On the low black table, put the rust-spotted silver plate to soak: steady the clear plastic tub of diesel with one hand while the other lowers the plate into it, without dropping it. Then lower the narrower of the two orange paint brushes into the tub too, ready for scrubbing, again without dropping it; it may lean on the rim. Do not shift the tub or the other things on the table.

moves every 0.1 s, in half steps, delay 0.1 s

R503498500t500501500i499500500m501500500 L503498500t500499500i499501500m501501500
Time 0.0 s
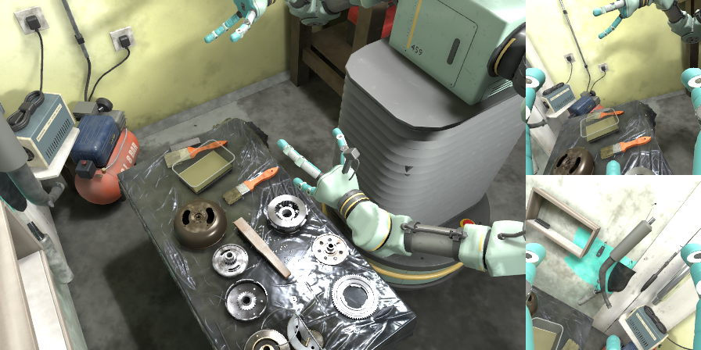C551 R470644488423507436436498577142t500418647i571541647m429541647e541686571 L522675406451507587583475549142t500582647i571459647m429459647e608638330

R496498498504500502500t500509500i492496500m508496500 L505502493496498498500t500491500i492505500m508505500
R489500496511498504500t500512500i490494500m510494500 L512508483491494495500t500488500i490506500m510506500
R475504492524498506500t500511500i491494500m509494500 L522520464481488493500t500489500i490505500m510506500
R464508488535496510500t500508499i491495499m509495499 L532530448471480487500t500492500i491505500m509505500
R457510486544494513500t500506500i491495500m509495500 L539538434464476485500t500494500i490505500m510505500
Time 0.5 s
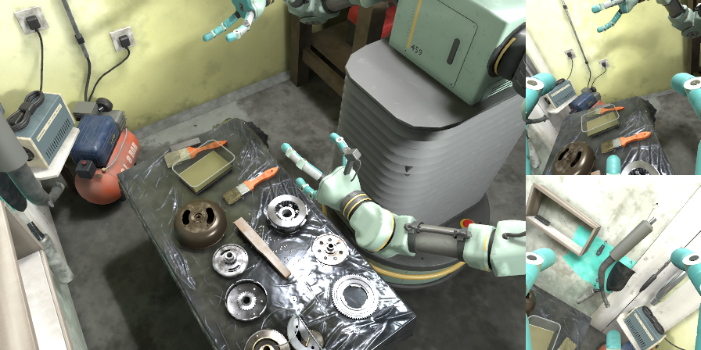C551 R468645488423509436436494576125t500430647i561535647m439535647e539684572 L523676404450511586582475552125t500571647i561465647m439465647e610636329

R455514483548494514500t500505500i491495500m509495500 L542542429459472482500t500495500i490506500m510505500
R456516482551492515500t500506500i490494500m510494500 L542544426459472482500t500495500i491506500m510505500
R459518479553490513500t500507500i490494500m510494500 L542546426458470481500t500493500i490506500m510506500
R464518478553488513500t500508500i490494500m510494500 L544546424459470482500t500492500i490506500m510506500
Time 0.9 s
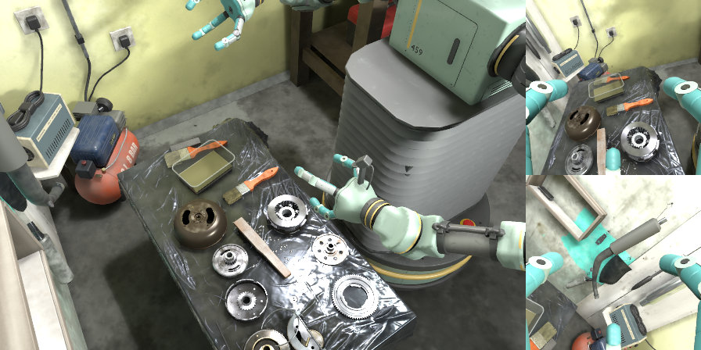C551 R460647485425520437435469569100t500438647i549528647m451528647e530671575 L529684393440534572571481568101t500563647i549472647m452472647e621626327

R468520474551488512500t500508500i490494500m510494500 L544546424459468482500t500492500i490506500m510506500
R473522473551486512500t500508500i490494500m510494500 L545548423459468485500t500492500i490506500m510506500
R479524471550484510500t500508500i490494500m510494500 L544550422459466485500t500492500i489506500m510506500
R483526470550482510500t500508500i489494500m511494500 L546552420457466486500t500491500i489506500m510506500e534484500
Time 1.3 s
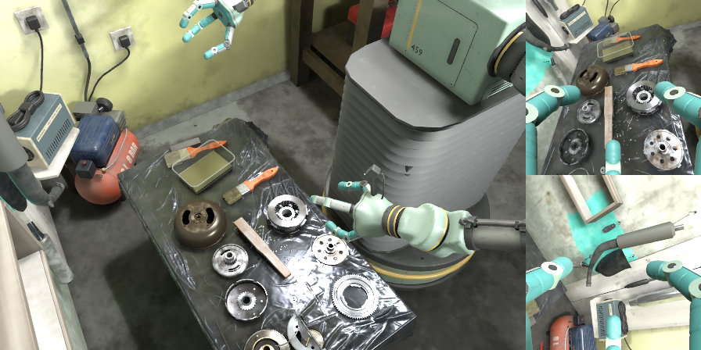C551 R456651481427530439433450555079t500447647i539522647m461522647e524663575 L534691382434551555559489580079t500554647i539478647m462478647e626621326

R489528468550480510500t500511500i489494500m511494500 L546552418460466486500t500489500i489506500m511506500e544502497
R492528465550480510500t500512500i495497500m505497500 L549556415459466488500t500488500i489506500m511507500e556532495
R495528463549478509500t500512500i495497500m505497500 L550560414459466488500t500488500i495503500m505503500e563554494
R501530460549478509500t500512500 L554562411458464491500t500487500i496503500m505503500e570576496
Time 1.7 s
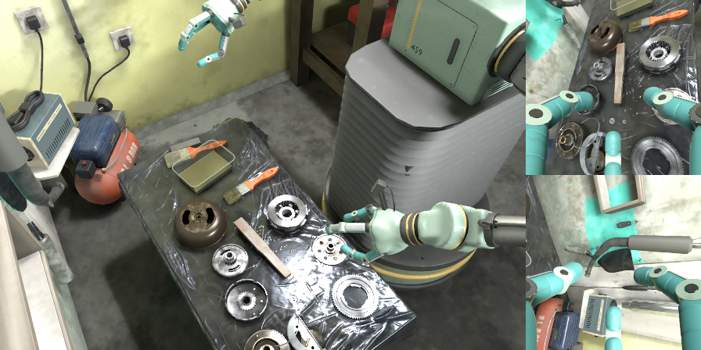C551 R453656476431544443432433531052t500461647i527516647m473516647e516659569 L541701367430566527541506591048t500539647i525486647m475486647e636622326

R505532459546476508500t500504499i493496498m507496498e466502463 L554564406460464492500t500490499i498501499m502501499e571586501
R509534458546474508500t500513496i481489492m519489492e460508442 L554564406461464494500t500492497i487507495m513507495e568586506
R513536456546474506500t500504499i496498499m504497499 L554562406462466495500t500496500i499500500m501501500e555576509
R517538452546472506500t500512497i489493495m511493495 L547556416466470497500t500493498i491505497m509505497
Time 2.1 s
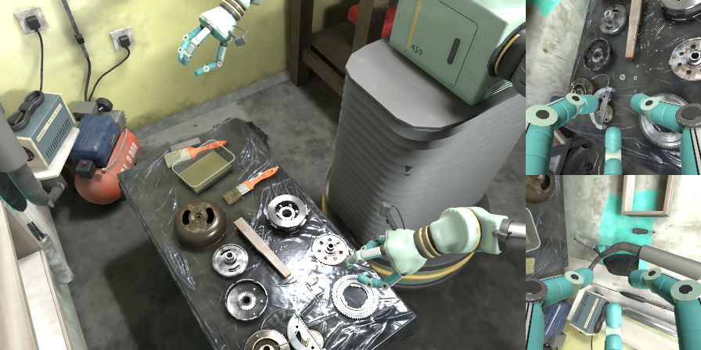C551 R454662470435554446433425505026t500473645i516509643m484509643e510659561 L549711353430572500525524594029t500527645i518490645m482490645e646635326

R520540452546472506500t500498502i510506504m490506504 L537544432472476500500t500484494i484510491m516510491
R524540451545470504500t500497502 L524528454480484501500t500499500i500501500m500500499
R529540450545468504500 L515514474t500505503i509495504m491495504
R535542448544468503500 Li514492506
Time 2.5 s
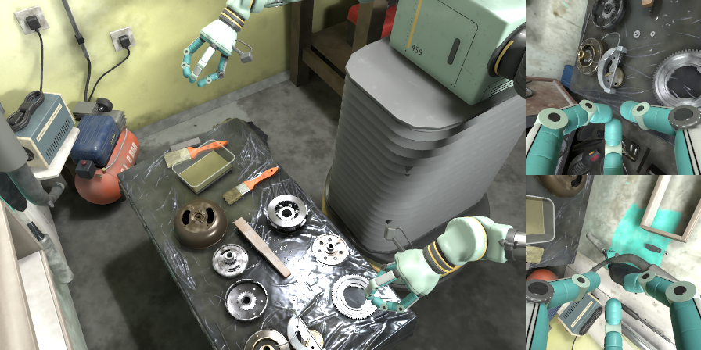C551 R457669463441565451437426477034t500474646i521512646m479512646e505660552 L555718342432571481514537592012t500519644i510495642m490494641e650640327

R539544447541466502500
R542546444541466502500
R546548443540464501500
R551548439541462500500
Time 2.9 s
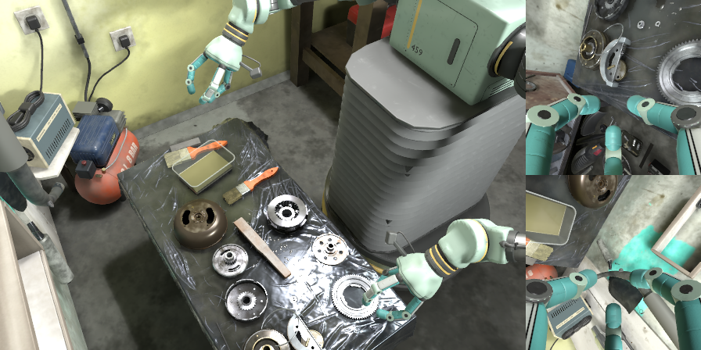C551 R462675456448573457443432454039t500472647i524514647m476514647e501660545 L555718341432571480513538591033t500525647i521488646m479488647e650640327

R555550438540462498500
R558552439537462498500
R563554438536462496500
R566554435536460496500
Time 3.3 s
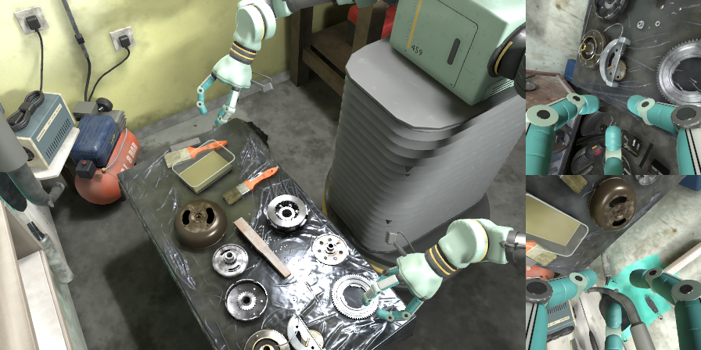C551 R471684445457583464456446428039t500472647i524514647m476514647e497661530 L555718341432571480513538592034t500525647i522488647m479488647e650640327

R571556433535458495500e490516407
R575558430535458495500e495518403
R580560428533456493500e501522401
R585560427530456493500
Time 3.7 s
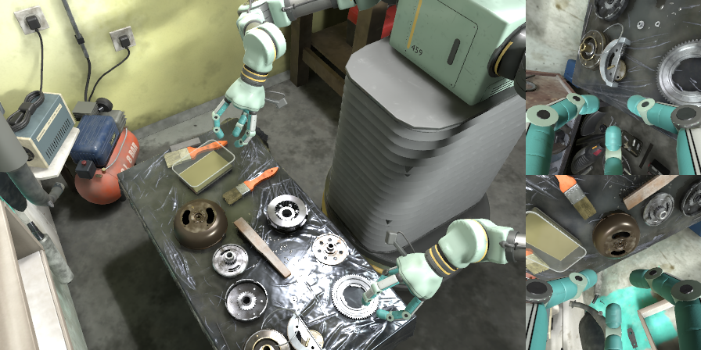C551 R481693435466590472472462412039t500472647i524514647m476514647e496663516 L555718341432571480513538592034t500525647i522488647m479488647e650640327

R589562426529456491500
R593564425528456490500
R597566422528456490500
R601568421525454490500e533534387
